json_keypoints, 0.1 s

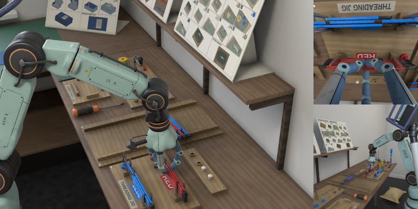R 451 -152 61, 7 -4 -100, 51 86 0, 11, tips 0 -8 147, 7 3 146, -21 13 148. Base. Camera 73 -1149 952, 29 80 -53, 93 -36 -4
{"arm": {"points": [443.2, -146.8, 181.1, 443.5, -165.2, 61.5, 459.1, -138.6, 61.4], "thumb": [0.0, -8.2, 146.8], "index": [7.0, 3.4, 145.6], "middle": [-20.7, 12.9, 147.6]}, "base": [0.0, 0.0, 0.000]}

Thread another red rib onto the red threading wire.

{"arm": {"points": [443.3, -146.8, 177.1, 446.2, -160.5, 57.5, 456.4, -143.3, 57.4], "thumb": [0.0, -3.9, 144.8], "index": [2.2, 3.0, 143.6], "middle": [-12.9, 7.0, 144.5]}, "base": [-0.1, -0.1, 0.000]}
